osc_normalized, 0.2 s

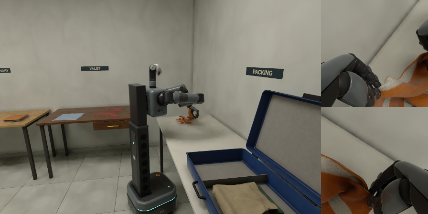R 568 1 105, 0 -2 -100, 80 -60 1, 1, tips 19 42 121, 25 60 125, 6 59 125, -13 52 121. L 650 180 216, -1 2 -100, -74 68 2, 0, tips 18 -45 120, 25 -59 125, 6 -60 126, -13 -52 121. Base. Camera -735 -1499 723, 48 84 -25, 86 -50 -2

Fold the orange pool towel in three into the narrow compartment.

[-0.026, -0.051, 0.114, -0.005, -0.013, 0.050, 1.00, 0.000, 0.000, 0.000, 0.000, 0.000, 0.000, 0.000, 0.000, 0.000, 0.000, 0.000, 0.000, -0.016, -0.009, 0.025, -0.011, -0.011, 0.037, 1.00, 0.000, 0.000, 0.000, 0.000, 0.000, 0.000, 0.000, 0.000, 0.000, 0.000, 0.000, 0.000, 0.000, 0.000, 0.000]
